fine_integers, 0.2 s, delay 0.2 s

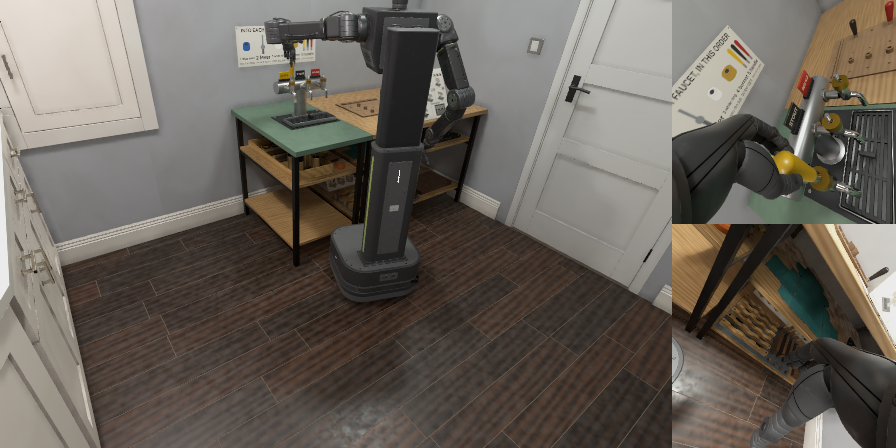R 163 -299 660, -7 -19 -98, 99 13 -10, 81, tips 13 -10 103, 18 89 104, 3 90 105, -11 90 102, -24 88 86. L 574 351 1083, -3 1 -100, -94 34 3, 21, tips 14 -21 105, 20 -55 106, 5 -55 105, -8 -34 53, -18 -33 48. Base. Camera -1615 747 1515, 80 -25 -55, -27 -96 5
16301,-29870,66007,20029,23136,-2884,8060,1265,-1045,10327,1770,8905,10425,335,8966,10526,-1050,8997,10215,-2363,8790,8573,57390,35089,108287,17968,-25583,-393,2147,1356,-2100,10469,1978,-5490,10559,529,-5525,10483,-795,-3395,5274,-1767,-3255,4802,0,0,0

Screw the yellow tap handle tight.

16366,-29871,65990,20039,23149,-2874,8060,1252,-1034,10329,1776,8898,10428,330,8961,10529,-1056,8989,10218,-2367,8783,8577,57634,35065,108399,6025,-30778,75,669,1510,-4471,9704,1816,-4178,10159,524,-4525,10091,-797,-3399,5112,-1729,-3283,4532,-6,-12,3
